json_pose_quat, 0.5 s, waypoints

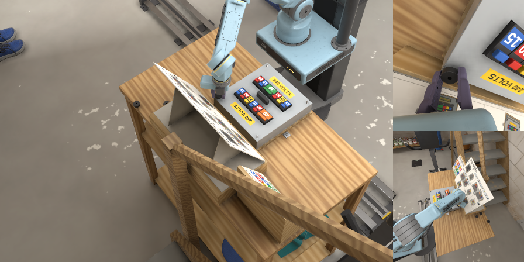R 588 174 85, 1 0 -100, -68 74 0, 27. Base. Camera 1253 1090 1613, -27 -47 -84, -81 59 -6
{"arm": {"position": [0.588, 0.174, 0.085], "rotation": [0.003, -0.363, 0.932, 0.000], "gripper": 0.027}, "base": [0.000, 0.000, 0.000]}

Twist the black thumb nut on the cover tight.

{"arm": {"position": [0.602, 0.175, 0.085], "rotation": [0.006, 0.185, 0.983, 0.000], "gripper": 0.000}}
